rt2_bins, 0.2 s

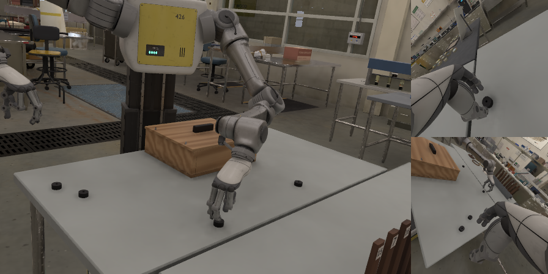R 380 -480 212, 0 0 -100, 57 82 0, 69, tips 12 8 134, 26 93 136, 7 94 136, -11 44 71. L 711 22 43, 2 -2 -100, -67 75 -3, 41, tips 14 -22 134, 25 -79 135, 7 -79 135, -11 -43 71. Base. Camera 1530 -373 529, -89 36 -30, 34 93 10

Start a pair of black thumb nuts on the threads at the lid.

0 128 128 128 128 128 128 86 128 128 128 128 128 128 128 128 128 128 128 128 127 128 124 128 128 128 153 128 128 128 128 128 128 128 128 128 128 128 128 128 128 128
